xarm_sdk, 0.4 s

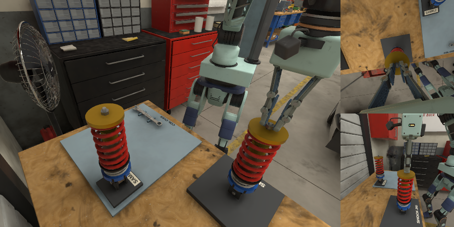R 604 237 323, -1 1 -100, -24 -97 -1, 17. Base. Camera 993 166 552, -73 -35 -59, -47 88 5
arm.set_servo_cartesian([603.7, 236.9, 322.9, -179.7, 0.4, -14.0])
arm.set_gripper_position(103)
base.move(0.0, 0.0, 0.0)

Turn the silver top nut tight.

arm.set_servo_cartesian([605.0, 238.2, 322.7, -179.9, 0.4, -64.6])
arm.set_gripper_position(75)
base.move(0.0, 0.1, 0.0)
